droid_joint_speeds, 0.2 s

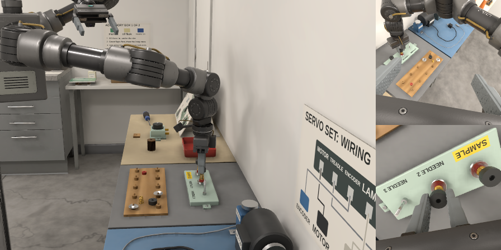R joints 82 37 -100 66 -74 0 148, 594 -381 876, 0 -1 -100, 47 88 -1, 25. L joints 112 11 -61 134 -64 -6 -32, 320 -107 1311, 16 -80 -58, -98 -20 0, 110. Torso joints 795. Camera 112 -1526 1389, 34 90 -28, 94 -35 1

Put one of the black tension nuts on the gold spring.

[-0.03, 0.03, 0.07, -0.01, -0.02, 0.00, 0.20, 0.64, 0.01, 0.00, 0.00, 0.00, 0.00, 0.00, 0.01, 0.00, 0.000]
